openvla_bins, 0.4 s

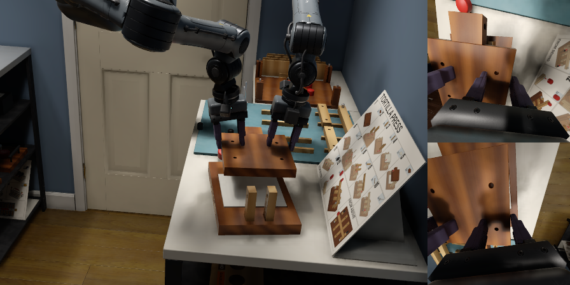R 44 -3 1402, 9 88 47, -99 14 -8, 51. L 179 1 1411, -21 87 45, 98 20 6, 51. Base. Camera 759, 5 -89 -45

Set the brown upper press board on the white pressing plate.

120 157 109 129 119 123 125 119 155 114 129 120 123 125 128 128 128
